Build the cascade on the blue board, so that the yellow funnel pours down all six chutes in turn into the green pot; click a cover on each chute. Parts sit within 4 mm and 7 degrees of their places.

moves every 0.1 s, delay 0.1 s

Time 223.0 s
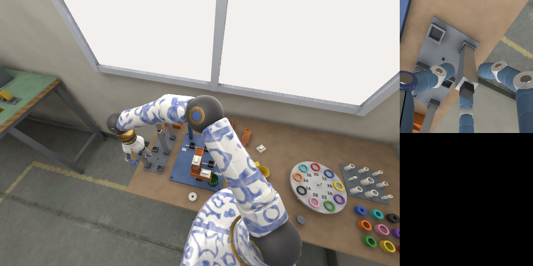C556 R431670334500600500403500524034t500475647i522512646m479512647e505576317

hold
hold
Rt500503500i498499500m502498500
Rt500505500i493496500m504497500
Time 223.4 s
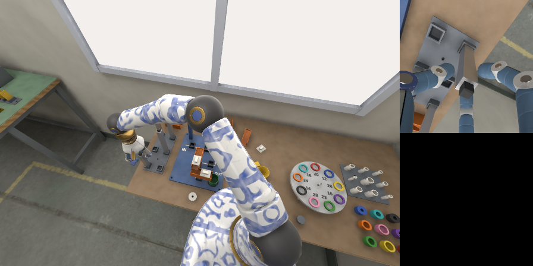C556 R431670334500600500403500524033t500476647i522512646m479512647e504576317

Rt500505500i492495500m505497500
Rt500505500i496498500m505498500
Rt500505500i496498500m505498500
Rt500502499i497499499m504498498
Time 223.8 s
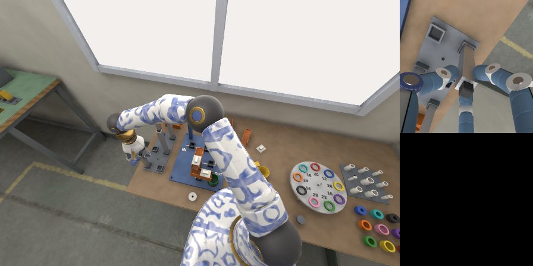C556 R431670334500600500403500524021t500482647i516509647m483509647e504576317

Rt500503498i493496497m507496496
Rt500506496i489494494m511494494
R501498500
R501488500m510496495
